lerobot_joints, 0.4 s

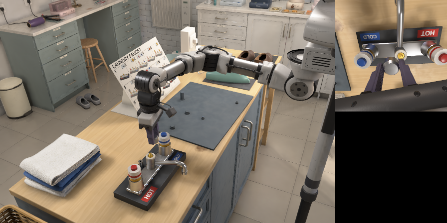R joints -3 98 -83 85 -82 98 -104, 636 407 172, -1 -1 -100, -22 98 -1, 33. Torso joints 670. Base. Camera 106 1108 838, 46 -70 -54, -85 -52 -5
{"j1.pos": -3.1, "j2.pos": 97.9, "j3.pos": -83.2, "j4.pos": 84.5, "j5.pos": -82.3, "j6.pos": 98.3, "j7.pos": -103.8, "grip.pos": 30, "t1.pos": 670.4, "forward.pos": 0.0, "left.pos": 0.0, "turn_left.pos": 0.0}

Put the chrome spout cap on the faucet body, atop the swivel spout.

{"j1.pos": -6.9, "j2.pos": 95.8, "j3.pos": -85.6, "j4.pos": 80.9, "j5.pos": -85.0, "j6.pos": 95.7, "j7.pos": -107.9, "grip.pos": 0, "t1.pos": 670.4, "forward.pos": -0.1, "left.pos": 0.0, "turn_left.pos": 0.0}
